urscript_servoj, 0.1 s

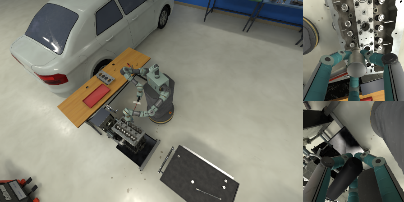R joints 130 9 -121 139 107 -63 11, 328 -50 949, 21 -2 -98, -60 79 -14, 5, tips 0 -10 147, 9 5 146, -9 5 147. L joints 88 20 -60 64 120 -141 -52, 650 191 1019, 16 5 -99, 79 60 16, 15, tips 0 24 145, 12 -5 146, -9 -3 145. Torso joints 321. Base. Camera 682 884 2515, -25 -43 -87, -78 62 -9
servoj([2.2627, 0.1554, -2.1137, 2.4310, 1.8736, -1.0976, 0.1995]) # right
rq_move(247) # right
set_thumb([0.000, -0.010, 0.147]) # right
set_index([0.009, 0.005, 0.146]) # right
set_middle([-0.009, 0.005, 0.147]) # right
servoj([1.5304, 0.3548, -1.0495, 1.1195, 2.0913, -2.4557, -0.9127]) # left
rq_move(229) # left
set_thumb([0.000, 0.024, 0.145]) # left
set_index([0.012, -0.005, 0.146]) # left
set_middle([-0.009, -0.003, 0.145]) # left
set_torso([0.321])
set_base([0.000, 0.000, 0.0000])

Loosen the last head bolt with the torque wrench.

servoj([2.2664, 0.1569, -2.1120, 2.4332, 1.8759, -1.0974, 0.2022]) # right
rq_move(250) # right
set_thumb([0.000, -0.007, 0.145]) # right
set_middle([-0.009, 0.002, 0.146]) # right
servoj([1.5323, 0.3557, -1.0512, 1.1238, 2.0933, -2.4578, -0.9099]) # left
rq_move(208) # left
set_thumb([-0.001, -0.012, 0.123]) # left
set_index([-0.014, 0.016, 0.122]) # left
set_middle([0.020, 0.021, 0.115]) # left
set_base([0.004, 0.002, 0.0000])
